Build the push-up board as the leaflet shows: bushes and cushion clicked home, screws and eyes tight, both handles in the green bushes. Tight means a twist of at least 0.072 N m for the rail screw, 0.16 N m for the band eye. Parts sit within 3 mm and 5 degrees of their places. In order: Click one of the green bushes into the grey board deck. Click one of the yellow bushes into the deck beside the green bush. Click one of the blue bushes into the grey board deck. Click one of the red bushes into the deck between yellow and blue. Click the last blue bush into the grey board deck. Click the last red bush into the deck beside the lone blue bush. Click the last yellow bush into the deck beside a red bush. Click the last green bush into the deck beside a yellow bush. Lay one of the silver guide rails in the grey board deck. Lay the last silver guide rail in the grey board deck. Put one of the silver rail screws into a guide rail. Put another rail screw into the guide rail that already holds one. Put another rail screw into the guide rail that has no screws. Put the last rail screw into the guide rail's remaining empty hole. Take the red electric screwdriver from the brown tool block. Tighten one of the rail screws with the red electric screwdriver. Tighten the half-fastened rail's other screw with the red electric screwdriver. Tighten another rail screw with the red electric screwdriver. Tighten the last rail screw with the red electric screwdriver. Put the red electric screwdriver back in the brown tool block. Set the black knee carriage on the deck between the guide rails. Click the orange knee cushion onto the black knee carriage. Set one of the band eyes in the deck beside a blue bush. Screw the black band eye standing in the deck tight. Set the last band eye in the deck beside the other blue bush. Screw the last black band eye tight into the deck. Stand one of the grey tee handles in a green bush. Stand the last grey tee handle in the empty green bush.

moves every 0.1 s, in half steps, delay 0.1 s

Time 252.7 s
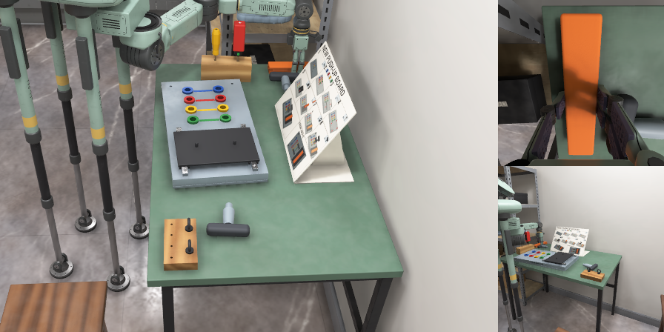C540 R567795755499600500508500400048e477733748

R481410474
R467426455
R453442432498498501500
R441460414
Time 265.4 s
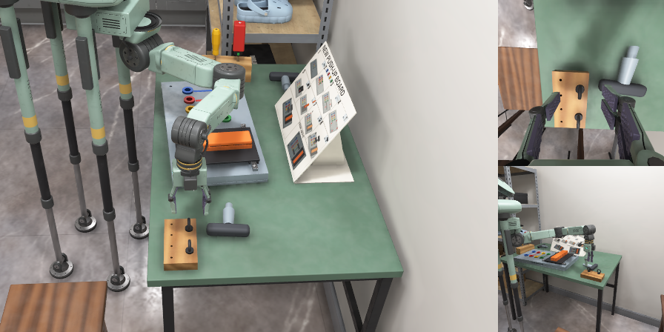C540 R477776528500600500599500511070e500732614

R500502500
hold
hold
hold
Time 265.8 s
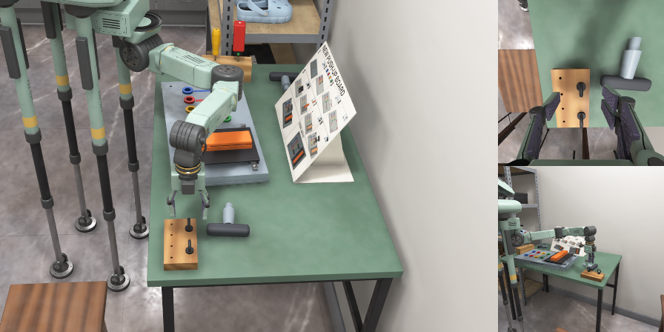C540 R477777527501600500600499508070e499732613

R500520500501498502460
R500542500500496503500
R502556499
R500552500
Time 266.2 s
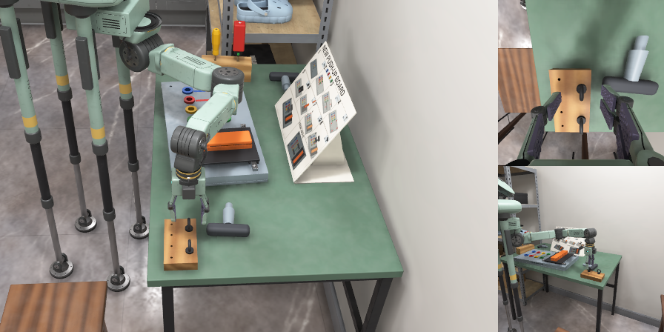C540 R477783527499600500600501509064e500734614

R500532500
hold
hold
R500500500
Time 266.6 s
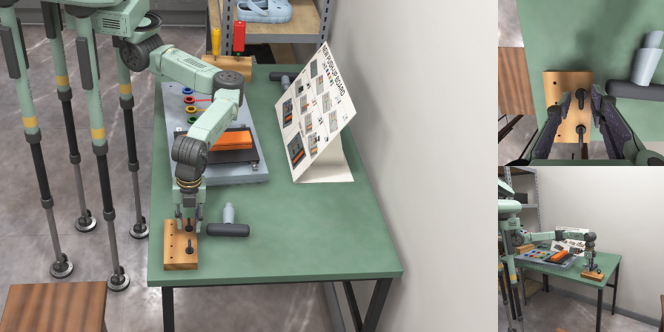C540 R477788527499600500600501509030e500738614

R500500500500500500470
hold
hold
hold
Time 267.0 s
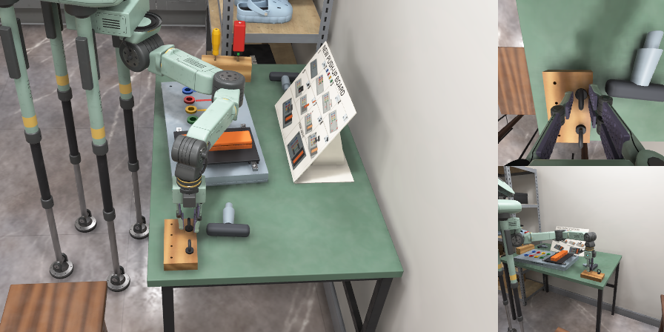C540 R477788527499600499600501509023e500738614

hold
hold
hold
hold
